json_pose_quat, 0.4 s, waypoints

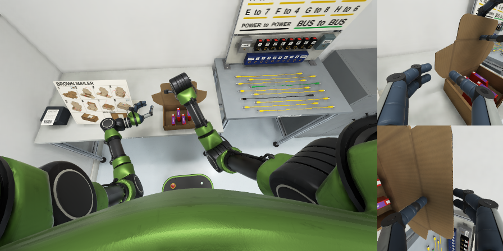R 648 -5 1041, 84 0 -54, 54 1 84, 50, tips 0 -34 145, 12 33 147, -12 33 146. L 578 200 961, 83 -51 -22, -53 -85 0, 34, tips 0 26 145, 12 -25 146, -12 -25 147. Base. Camera 95 -4 1678, 42 -4 -91, -8 -100 0
{"right": {"position": [0.648, -0.005, 1.041], "rotation": [0.342, 0.617, 0.622, 0.339], "gripper": 0.050, "thumb": [0.000, -0.034, 0.145], "index": [0.012, 0.033, 0.147], "middle": [-0.012, 0.033, 0.146]}, "left": {"position": [0.578, 0.200, 0.961], "rotation": [0.170, 0.752, -0.215, 0.599], "gripper": 0.034, "thumb": [0.000, 0.026, 0.145], "index": [0.012, -0.025, 0.146], "middle": [-0.012, -0.025, 0.147]}, "base": [0.000, 0.000, 0.000]}

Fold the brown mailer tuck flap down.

{"right": {"position": [0.647, -0.005, 1.036], "rotation": [0.338, 0.619, 0.622, 0.339], "gripper": 0.049, "thumb": [0.000, -0.032, 0.145], "index": [0.012, 0.030, 0.147], "middle": [-0.012, 0.031, 0.146]}, "left": {"middle": [-0.012, -0.024, 0.146]}}
